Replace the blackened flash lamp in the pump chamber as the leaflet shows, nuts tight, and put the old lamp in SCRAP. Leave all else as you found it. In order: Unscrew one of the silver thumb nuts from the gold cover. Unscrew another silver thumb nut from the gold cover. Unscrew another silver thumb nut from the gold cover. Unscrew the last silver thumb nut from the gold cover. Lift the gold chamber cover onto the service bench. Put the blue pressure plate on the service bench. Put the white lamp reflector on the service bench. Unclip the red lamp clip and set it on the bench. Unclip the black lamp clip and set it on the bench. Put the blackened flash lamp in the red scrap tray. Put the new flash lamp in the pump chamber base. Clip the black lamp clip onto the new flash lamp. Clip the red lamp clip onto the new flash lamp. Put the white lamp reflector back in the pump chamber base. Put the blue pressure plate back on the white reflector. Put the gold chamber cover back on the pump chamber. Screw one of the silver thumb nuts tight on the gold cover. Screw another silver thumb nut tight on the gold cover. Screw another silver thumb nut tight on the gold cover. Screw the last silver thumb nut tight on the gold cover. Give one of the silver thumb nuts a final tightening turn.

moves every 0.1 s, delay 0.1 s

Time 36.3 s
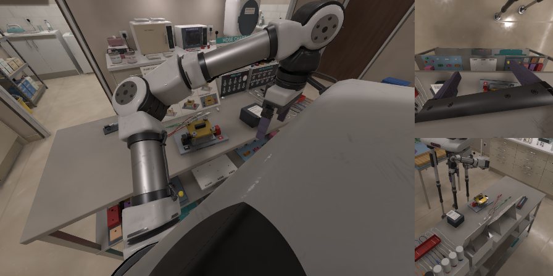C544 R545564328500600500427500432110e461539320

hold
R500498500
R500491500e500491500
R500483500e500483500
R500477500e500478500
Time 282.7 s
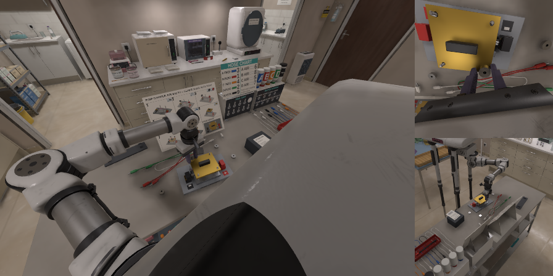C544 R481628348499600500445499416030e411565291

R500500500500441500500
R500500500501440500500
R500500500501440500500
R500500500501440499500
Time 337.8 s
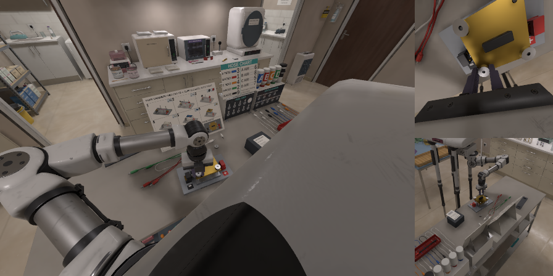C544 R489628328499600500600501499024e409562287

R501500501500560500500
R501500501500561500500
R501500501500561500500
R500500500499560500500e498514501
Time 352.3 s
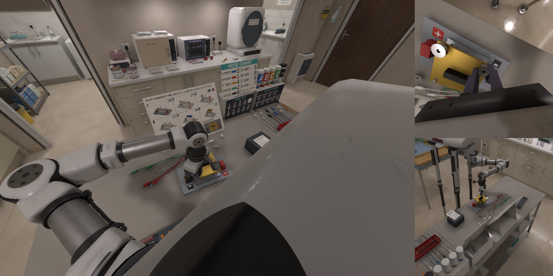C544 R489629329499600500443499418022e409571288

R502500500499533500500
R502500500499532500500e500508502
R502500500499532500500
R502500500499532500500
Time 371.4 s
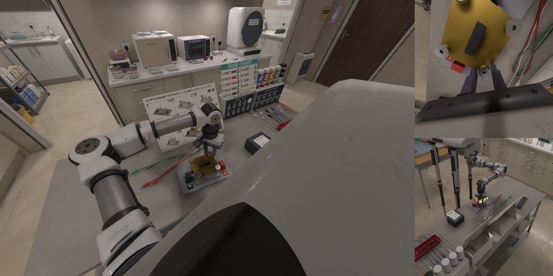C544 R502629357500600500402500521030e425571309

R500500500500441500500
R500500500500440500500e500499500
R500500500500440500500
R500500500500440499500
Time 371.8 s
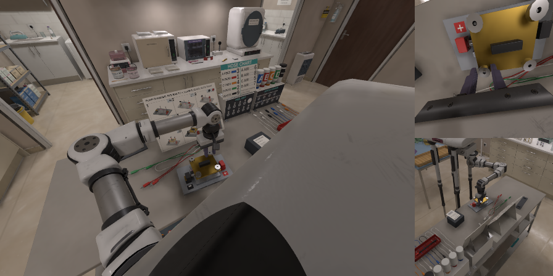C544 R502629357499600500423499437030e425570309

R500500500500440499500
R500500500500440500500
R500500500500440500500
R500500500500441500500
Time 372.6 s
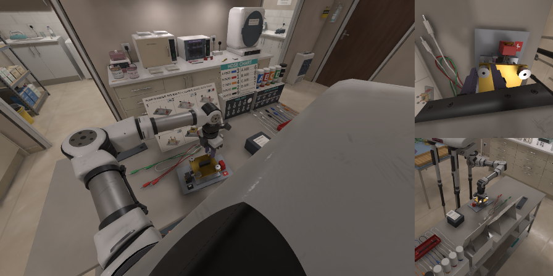C544 R501629357500600499585500448030e426564308

R500500500500440500500
R500500500500440500500
R500500500501441500500
R500500500500441500500
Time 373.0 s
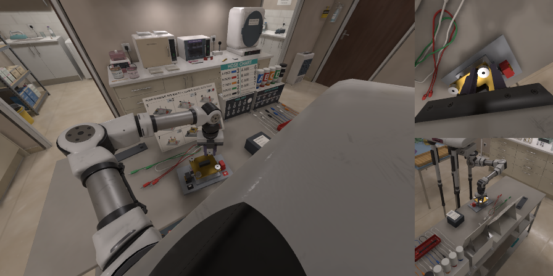C544 R502629357500600500597500523030e426560308

R500500500500444500500
R500500500500465500500
R500500500500488500500
R500500500500498500500
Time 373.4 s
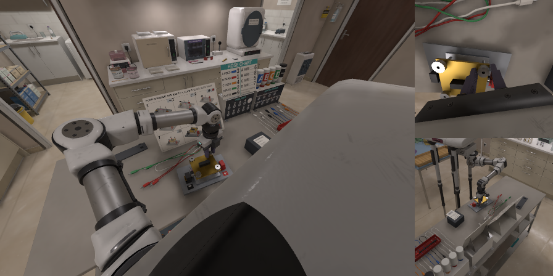C544 R501629357500600499571500570030e427557307

hold
hold
R500500500500501500487
R500500500500503500500
R500500500500513500500
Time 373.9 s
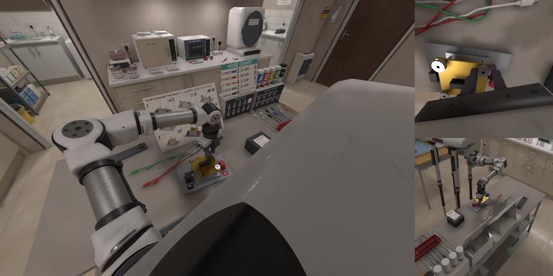C544 R501629357500600499573500569030e427557307

R500500500500526500500
R500500501500541500500
R500500501500553500500
R501500501500558500500
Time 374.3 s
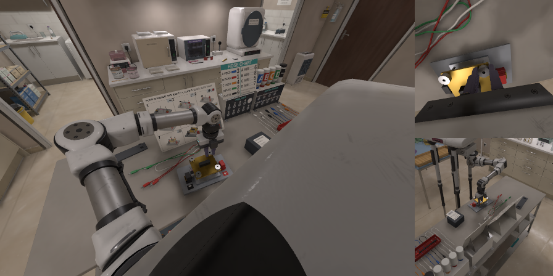C544 R501629357499600499600501507022e427559308

R501500501500560500500e499513502
R501500501500560500500
R501500501500560499500
R501500501500560499500
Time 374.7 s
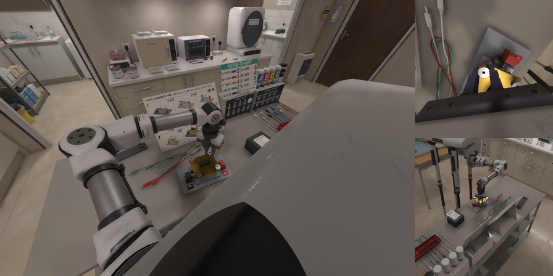C544 R501629357499600500568500427022e426564308

R501500501500560500500
R501500501500560500500
R501500501500560500500
R501500500499560500500e499510501
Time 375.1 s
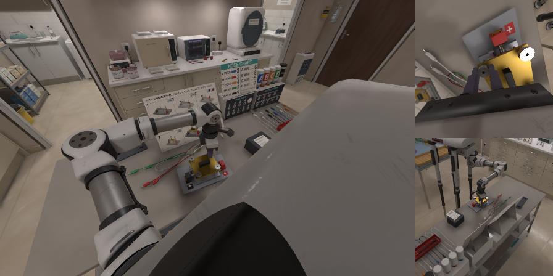C544 R501629357499600500496500400022e425566308

R501500500499560500500
R501500500500560500500
R501500500500560500500
R501500500499560500500
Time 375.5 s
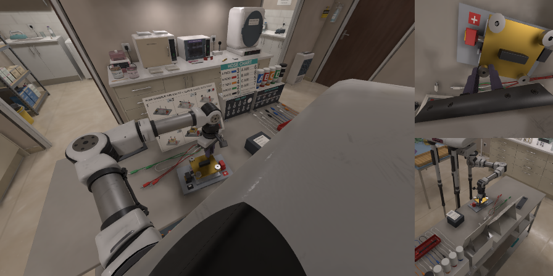C544 R501629357499600500419499441022e425570308

R501500500499560500500
R501500500500560500500
R501500500500560500500e499508500
R501500500500559500500
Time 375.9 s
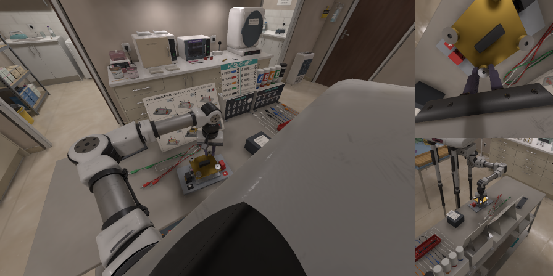C544 R501629357500600500403500526022e425572309

R501500500500555500500
R501500500500535500500
R501500500500513500500
hold
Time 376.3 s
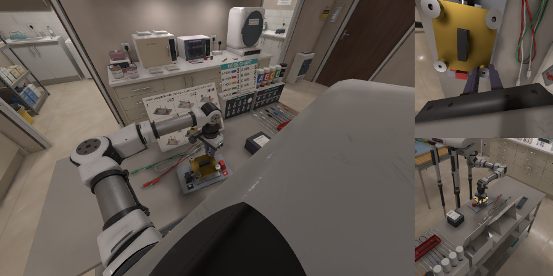C544 R501629357500600500430500572022e425573309

hold
R500500500500499500510
R500500500500495500508
R501500500500479500500
R501500500500460500500
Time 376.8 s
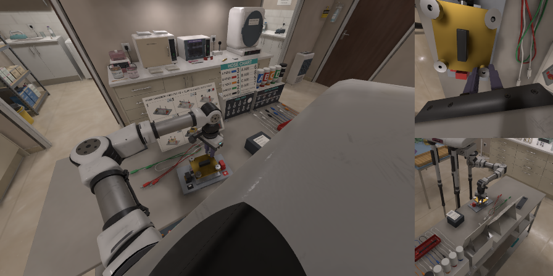C544 R501629357500600500421500562025e425572309

R500500500500448500500
R499500500500443500500
R500500500500441500500
R500500500500440500500e500498500
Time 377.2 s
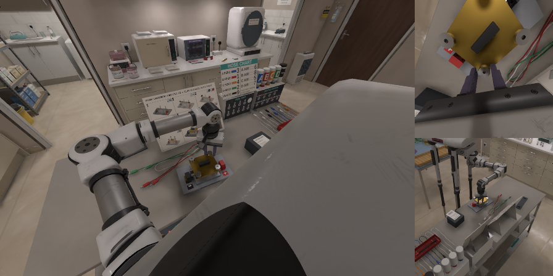C544 R501629357500600500400500495030e425570309

R500500500500440500500
R500500500500440500500
R500500500500440500500
R500500500500440500500
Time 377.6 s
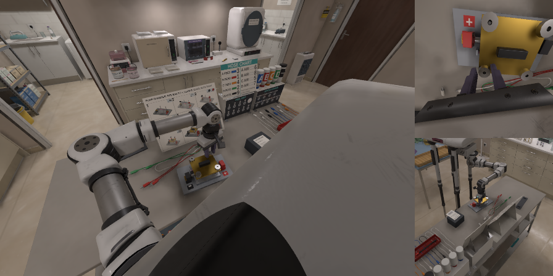C544 R502629357499600499451499413030e426569309

R500500500500440500500
R500500500501440500500
R500500500501441500500
R500500500500441500500
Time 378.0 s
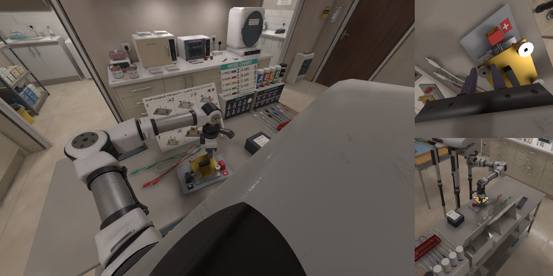C544 R502629357499600500538500407030e426566308

R500500500500440500500
R500499500500440500500
R500500500500440500500
R499500500501440500500
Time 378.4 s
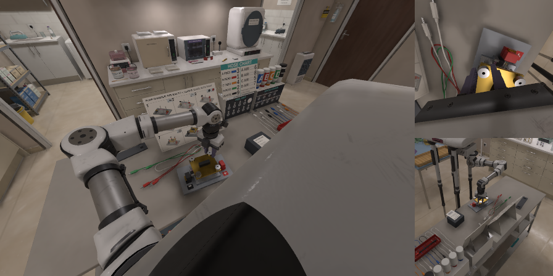C544 R502629357499600499596500472030e426562308

R500500500501441500500
R500500500500441500500
R500500500500440500500
R500500500500440500500e501494499
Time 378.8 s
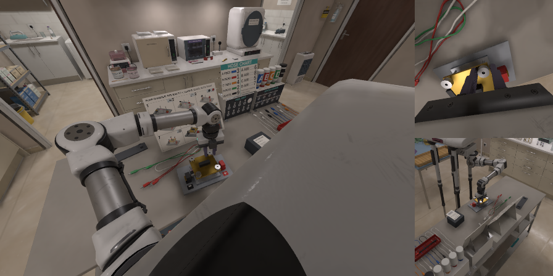C544 R501629357500600499582501557030e427558308

R500500500500440500500
R500500500500440500500
R500500500500441500500
R500500500500445500500
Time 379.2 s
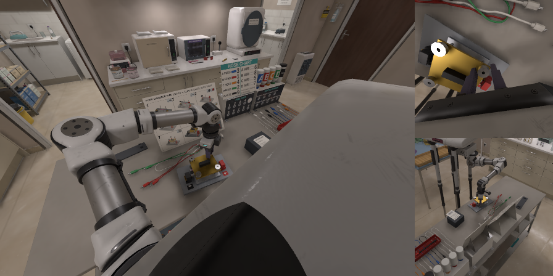C544 R501629357500600499517501599030e428553307

R500499500500465500500
R500500499500487500500
hold
R500500500
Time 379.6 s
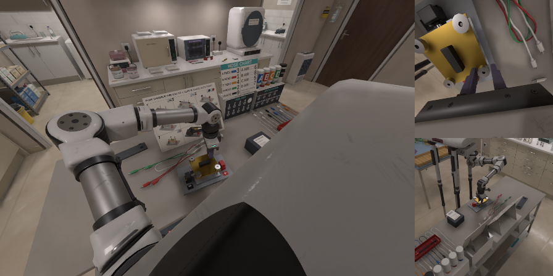C544 R501629357500600500475500597030e429551307

R500500500500501500481
hold
R500500500
hold
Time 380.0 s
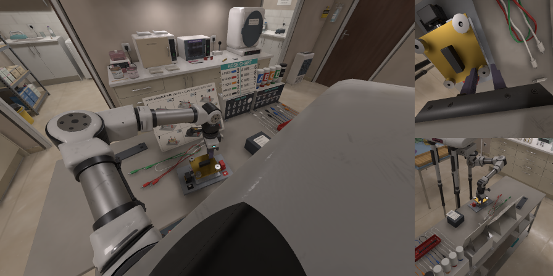C544 R501629357500600500476500597029e429551307

hold
hold
R500500500500502500500
R500500500500513500500
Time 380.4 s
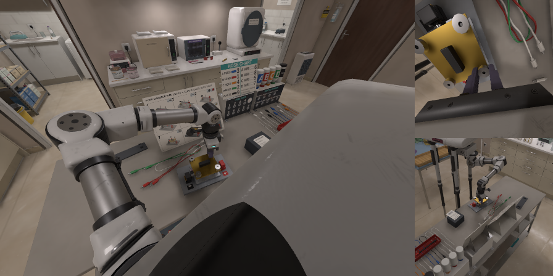C544 R501629357500600500477500597023e429551307

R500500500500528500500
R500500500500543500500
R500500500500554500500
R500500500500559500500
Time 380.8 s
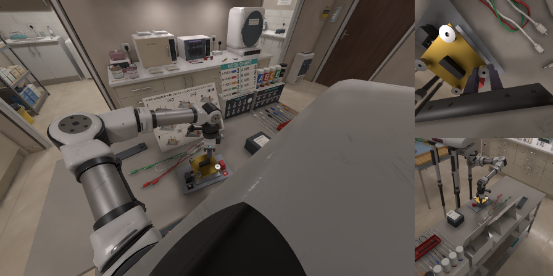C544 R501629357500600500535500594022e428555307

R500500500500560500500
R500500500500560500500
R501500500500560500500e498513502
R501500501500559500500
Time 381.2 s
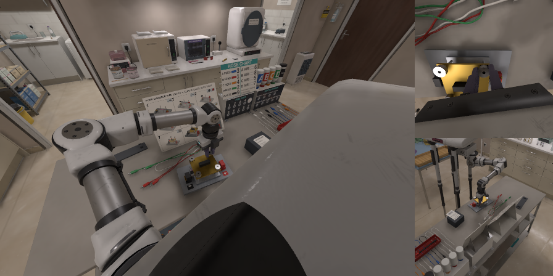C544 R501629357500600500591500541022e426560308

R501500501500559500500
R501500501500560500500
R501500501500560500500
R501500501500560500500
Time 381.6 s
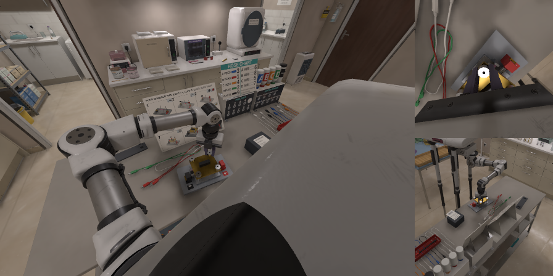C544 R501629357500600500589500454022e426563308

R501500501500560500500e499510501
R501500500500560500500
R501500500500560500500
R501500500500560500500
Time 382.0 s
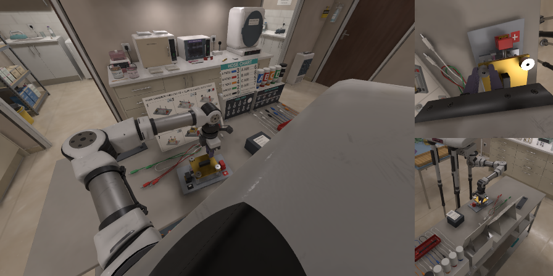C544 R501629357500600500509500400022e425567308

R501500500500558500500
R501500500500549500500
R501500500500537500500
R501500500500525500500e500507501
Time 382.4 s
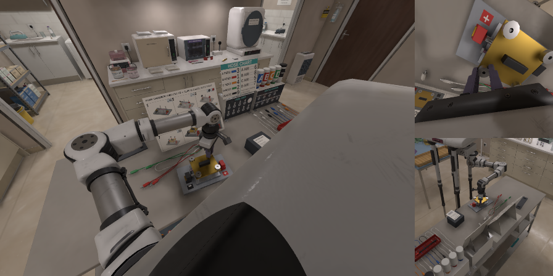C544 R501629357500600500441500419022e425568308

R501500500500516500500
R501500500500512500500
R501500500500511500500
R501500500500511500500
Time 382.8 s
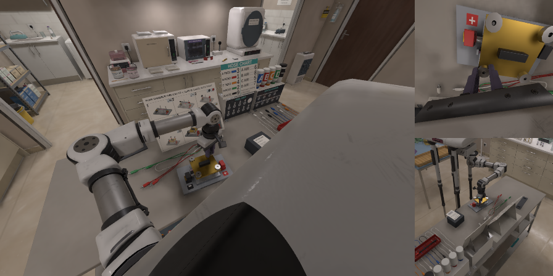C544 R501629357500600500427499432022e425570308

R501500500500512500500
R501500500500512500500
R501500500500512500500
R501500500500511500500
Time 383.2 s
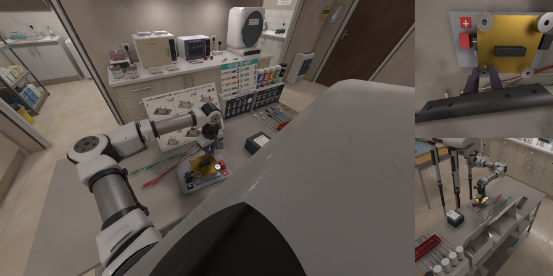C544 R501629357500600500418499443022e425570309

R501500500500511500500
R500500500500499500500
hold
hold
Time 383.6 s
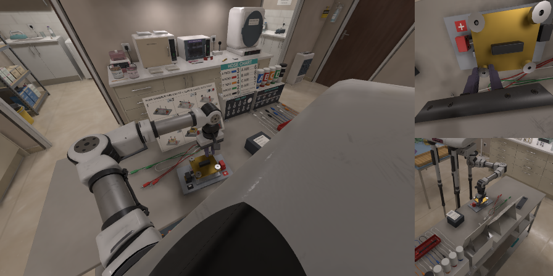C544 R501629357500600500414499448022e425570308

hold
hold
R500500500500499500514
hold
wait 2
